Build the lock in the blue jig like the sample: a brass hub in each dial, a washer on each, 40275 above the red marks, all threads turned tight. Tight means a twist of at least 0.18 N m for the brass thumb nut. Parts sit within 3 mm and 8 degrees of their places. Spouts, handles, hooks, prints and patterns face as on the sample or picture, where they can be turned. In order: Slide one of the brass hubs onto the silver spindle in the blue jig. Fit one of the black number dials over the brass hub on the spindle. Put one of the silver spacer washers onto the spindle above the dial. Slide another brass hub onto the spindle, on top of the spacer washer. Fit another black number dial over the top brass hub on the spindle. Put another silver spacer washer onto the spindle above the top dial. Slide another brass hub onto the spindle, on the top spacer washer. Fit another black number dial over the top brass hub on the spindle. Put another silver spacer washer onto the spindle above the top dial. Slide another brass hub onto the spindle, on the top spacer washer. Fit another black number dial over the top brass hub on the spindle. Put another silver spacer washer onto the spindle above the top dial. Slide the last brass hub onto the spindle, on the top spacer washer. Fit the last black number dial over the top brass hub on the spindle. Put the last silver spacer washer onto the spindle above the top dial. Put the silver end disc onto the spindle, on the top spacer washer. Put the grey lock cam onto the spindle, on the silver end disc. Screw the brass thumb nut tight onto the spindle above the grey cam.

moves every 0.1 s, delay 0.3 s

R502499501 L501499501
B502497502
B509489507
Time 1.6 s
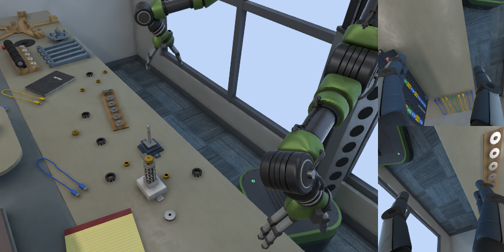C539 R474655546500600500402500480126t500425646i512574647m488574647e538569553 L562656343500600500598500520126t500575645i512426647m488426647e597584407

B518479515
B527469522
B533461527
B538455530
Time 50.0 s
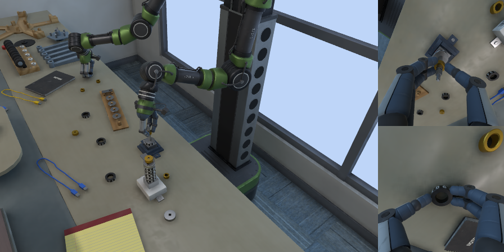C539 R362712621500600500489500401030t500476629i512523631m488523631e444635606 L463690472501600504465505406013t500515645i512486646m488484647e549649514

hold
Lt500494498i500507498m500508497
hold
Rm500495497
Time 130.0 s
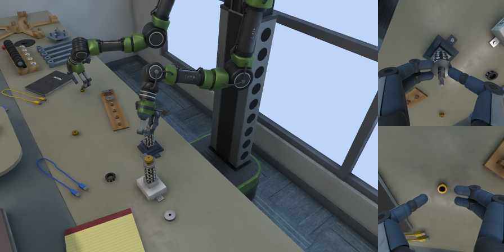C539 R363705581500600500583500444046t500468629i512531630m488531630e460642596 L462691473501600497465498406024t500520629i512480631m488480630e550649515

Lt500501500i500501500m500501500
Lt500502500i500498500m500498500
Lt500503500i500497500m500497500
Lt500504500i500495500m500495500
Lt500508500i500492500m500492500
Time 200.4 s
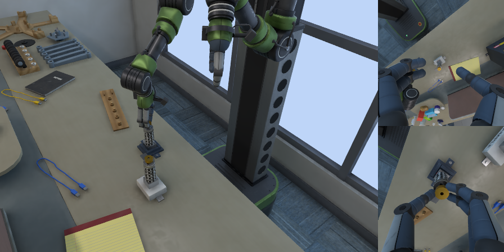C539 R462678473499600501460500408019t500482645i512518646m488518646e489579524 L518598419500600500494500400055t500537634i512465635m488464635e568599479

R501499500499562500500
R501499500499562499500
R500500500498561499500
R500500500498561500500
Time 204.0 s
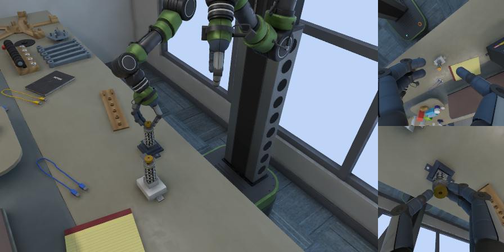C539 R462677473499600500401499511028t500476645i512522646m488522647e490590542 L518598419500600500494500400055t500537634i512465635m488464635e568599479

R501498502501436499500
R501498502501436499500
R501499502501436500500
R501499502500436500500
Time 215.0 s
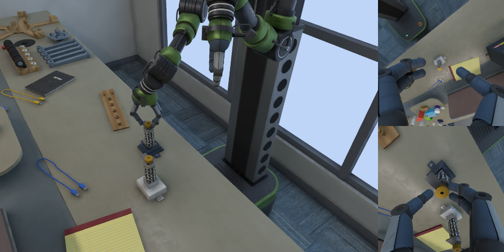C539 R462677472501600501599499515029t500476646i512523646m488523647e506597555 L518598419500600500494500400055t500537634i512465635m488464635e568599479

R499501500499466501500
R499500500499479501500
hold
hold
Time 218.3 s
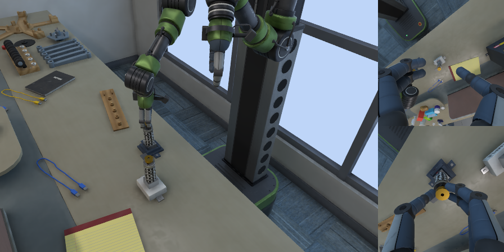C539 R462678473499600500477499403019t500482645i512516646m488520647e490580525 L518598419500600500494500400055t500537634i512465635m488464635e568599479

R501499500499560499500
R501499501499560499500
R501499500499560499500
R501499500499560499500
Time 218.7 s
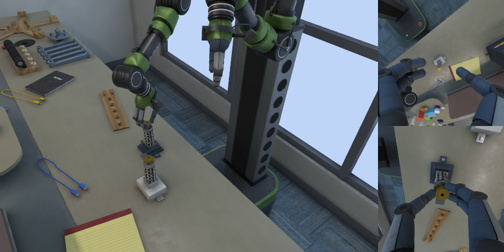C539 R462678473499600501424499436019t500482645i512516646m488520647e487582529 L518598419500600500494500400055t500537634i512465635m488464635e568599479

R501499500498561499500
R501499500498561500500
R501499501498561500500
R501499501498560500500
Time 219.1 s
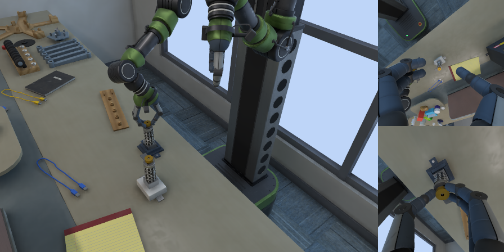C539 R462678473499600501400499494019t500482645i512516646m488520647e489588539 L518598419500600500494500400055t500537634i512465635m488464635e568599479

R501499500498560500500
R501499500498560500500
R500499500498560500500
R500499500498560500500
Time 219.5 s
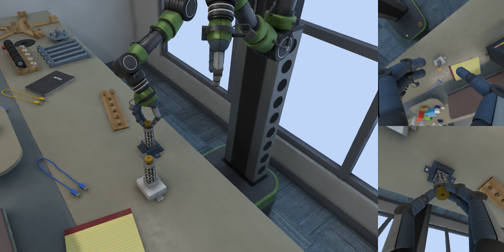C539 R462678473499600501417498556019t500482645i512516646m488520647e496594550 L518598419500600500494500400055t500537634i512465635m488464635e568599479

R500499500498559500500
R500499500498556501500
R500499500498546501500
R500499499498535501500
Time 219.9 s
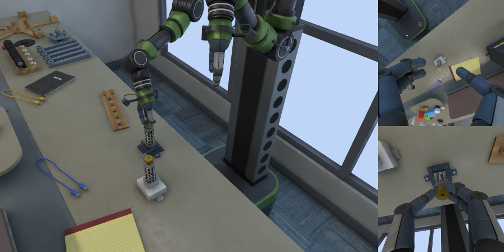C539 R462678472500600502467498594019t500482645i512516646m488520647e502598559 L518598419500600500494500400055t500537634i512465635m488464635e568599479

R500499499498522501500
Rt500507498i500496499
Rt500505499i500497499m500492498
hold
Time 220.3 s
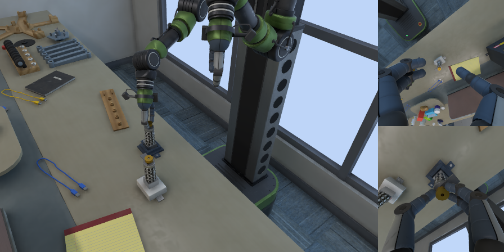C539 R462678472500600501515499599019t500482645i512516646m488520647e506599562 L518598419500600500494500400055t500537634i512465635m488464635e568599479

hold
hold
hold
hold
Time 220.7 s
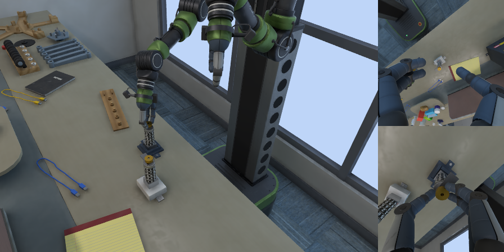C539 R462678472500600500521500598019t500481646i512516646m488519647e506599562 L518598419500600500494500400055t500537634i512465635m488464635e568599479

R501498501500490500500t500503499i500499500m500496499
R501498502500479500500t500501500i500500501m500499500
R501497501501464500500t500498500i500502500m500502500
R501497501500453500500t500497500i500502500m500503500
R501497501500444500500t500496500i500504499m500505500
R501497500499439499500m500503500
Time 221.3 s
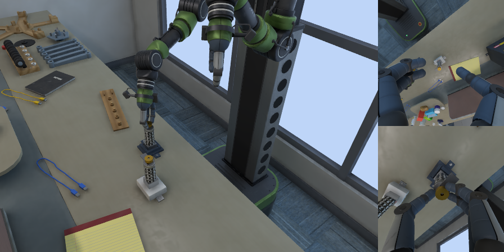C539 R462678472500600500509500600021t500480646i512517647m488520647e505599562 L518598419500600500494500400055t500537634i512465635m488464635e568599479

R501498500499437499500t500498500
R501498500499436499500
R501498500500436499500i500501500
R501498501500436499500t500500499i500501500
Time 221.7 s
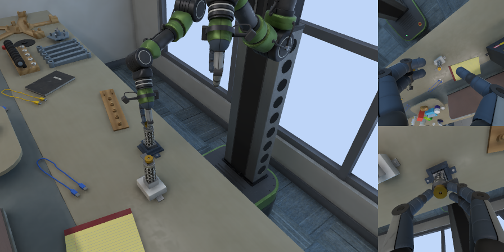C539 R462677473499600501452499588029t500476646i512521646m488524647e499596556 L518598419500600500494500400055t500537634i512465635m488464635e568599479

R501498501500436499500m500499499
R502498502500435499500i500501500
R502498502500435499500
R501498502501436499500
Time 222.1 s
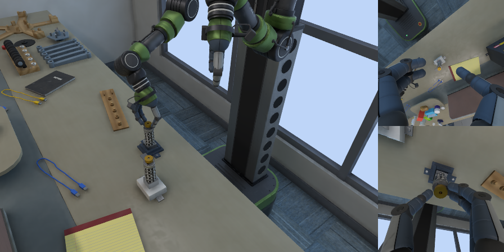C539 R462677472499600500407499537030t500476646i512522646m488524647e492591545 L518598419500600500494500400055t500537634i512465635m488464635e568599479

R501498502501436499500
R501498502501436499500
R501499502501436500500
R501498502501436500500
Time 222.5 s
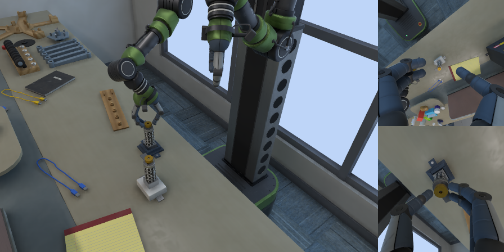C539 R462677473499600500405499469030t500476645i512522646m488523646e487584533 L518598419500600500494500400055t500537634i512465635m488464635e568599479

R501498502501436500500
R500498502501436500500
R500499502501436500500
R500499502501435500500
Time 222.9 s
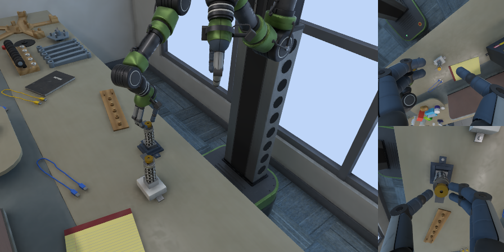C539 R462677473499600500447499415030t500476645i512523646m488523646e489580526 L518598419500600500494500400055t500537634i512465635m488464635e568599479

R500499502501435500500
R500499501501435500500
R500499501500436500500
R500499502500436501500
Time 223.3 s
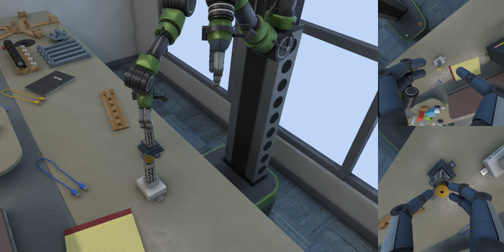C539 R462677473500600500514500401030t500476645i512523646m488523646e495584528 L518598419500600500494500400055t500537634i512465635m488464635e568599479

R500499502500436501500
R500499502500436501500
R500499501500436501500
R500499501500436501500
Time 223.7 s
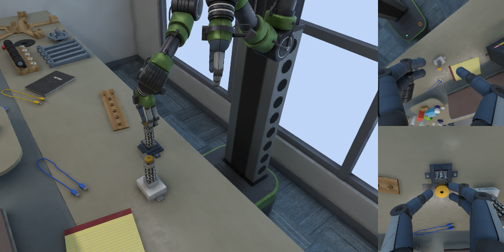C539 R462677473501600500575499433030t500476645i512523646m488523646e502591539 L518598419500600500494500400055t500537634i512465635m488464635e568599479

R500499501500436501500
R500499501500436501500
R500500501499438501500
R500501500499443501500
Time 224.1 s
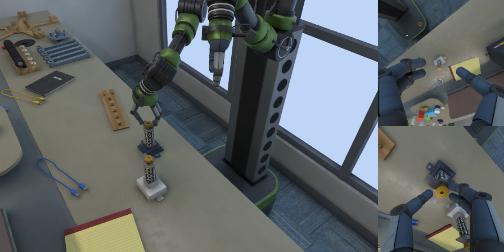C539 R462677472501600500600499497030t500476645i512523646m488523646e506596552 L518598419500600500494500400055t500537634i512465635m488464635e568599479

R499501500499454501500
R499501500499466501500
R499500500499479501500
hold
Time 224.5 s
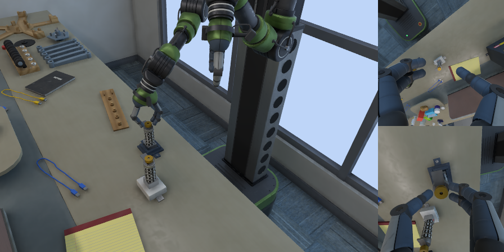C539 R462678472501600501581499559030t500476645i512523646m488523646e507598560 L518598419500600500494500400055t500537634i512465635m488464635e568599479

hold
hold
hold
hold
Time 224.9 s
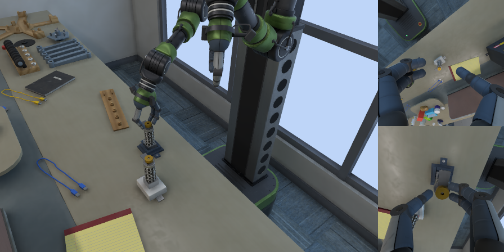C539 R462678472499600500565500576030t500476645i512523646m488523646e507599562 L518598419500600500494500400055t500537634i512465635m488464635e568599479

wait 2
R501499501500502500500t500504500i500496500m500496500
R501499501500503500500
R501499501500504500500t500504500m500496500
R500499501500505500500t500504500i500496500m500496500
R500500501500512500500t500504500i500496500m500501500
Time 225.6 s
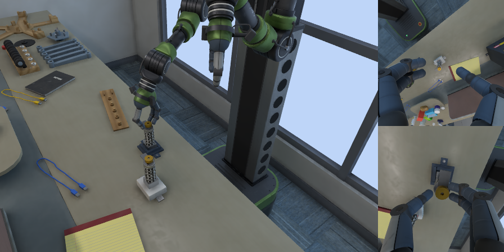C539 R462678472500600500565500576027t500477645i512521646m488521646e507599562 L518598419500600500494500400055t500537634i512465635m488464635e568599479

R500500501500522500500t500499500m500501500
R500500501500535500500t500501499i500501500m500498499
R500500501500546500500t500505498i500498499m500495499
R500499501500554501500t500508498i500497499m500493499
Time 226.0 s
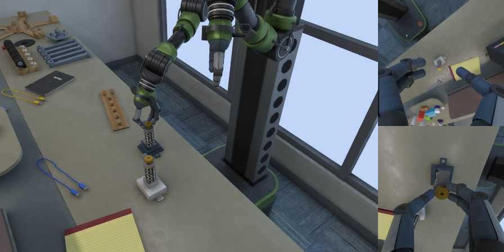C539 R462678472500600500571500570021t500480646i512518646m488521647e507599561 L518598419500600500494500400055t500537634i512465635m488464635e568599479

R500499501500558501500t500506499m500495499
R500498501500559501500
R500498501499560501500i500496499
R500499501500560501500t500506498m500495499
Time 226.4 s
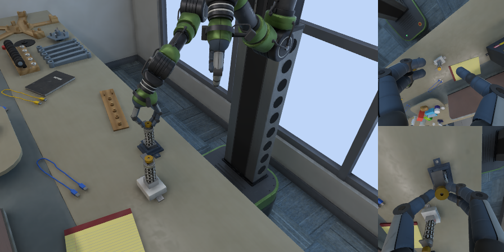C539 R462678473501600501596499529020t500481645i512517646m488519647e506597554 L518598419500600500494500400055t500537634i512465635m488464635e568599479

R500499501500560501500t500507497i500495498m500494498
R500499501500559501500t500508497i500494498m500493498
R500499501500559500500
R500498501501559500500t500507498
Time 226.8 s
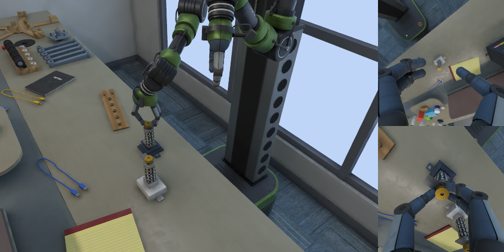C539 R462678473500600500594500466019t500482645i512517646m488519647e503593543 L518598419500600500494500400055t500537634i512465635m488464635e568599479

R500498502501560500500
R501498502500560500500
R501499502500560500500
R501499502500560499500
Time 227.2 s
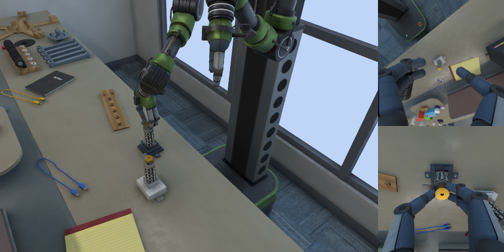C539 R462678473500600500555500416019t500482645i512517646m488519647e498586531 L518598419500600500494500400055t500537634i512465635m488464635e568599479

R501499502500560499500
R501499502500560499500
R501499501499560499500
R500499501499560499500
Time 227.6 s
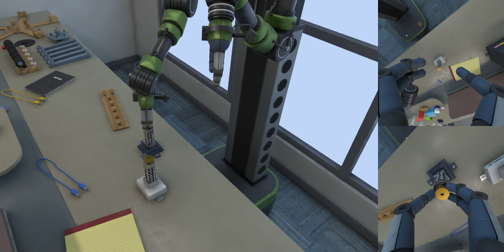C539 R462678473499600500494500400019t500482645i512517646m488519647e491580525 L518598419500600500494500400055t500537634i512465635m488464635e568599479

R501499501499560499500
R501499500499560499500
R501499500499561499500
R501499500499561500500
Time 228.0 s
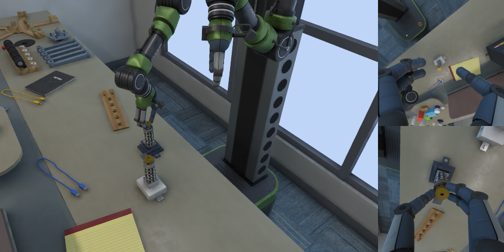C539 R462678473499600501435500424019t500482645i512517646m488519647e487580527 L518598419500600500494500400055t500537634i512465635m488464635e568599479

R500499500499561500500
R500499500498560500500
R500499500498560500500
R501499500498560500500
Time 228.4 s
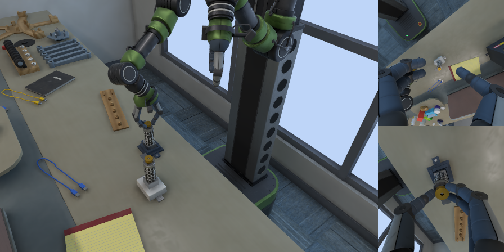C539 R463678473499600501402499478019t500482645i512517646m488519647e488586536 L518598419500600500494500400055t500537634i512465635m488464635e568599479

R501499500498561500500
R500499500498561500500
R500499500498561500500
R500499500498561500500
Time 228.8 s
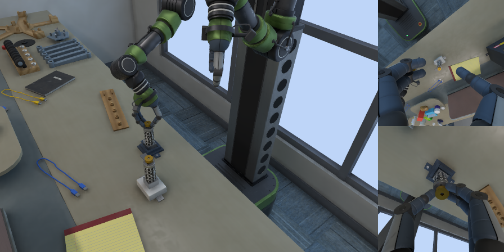C539 R462678473499600502409498541019t500482645i512517646m488519647e493593547 L518598419500600500494500400055t500537634i512465635m488464635e568599479

R500499500498560501500
R500499500498559501500
R499499500498556501500
R500499499497546501500
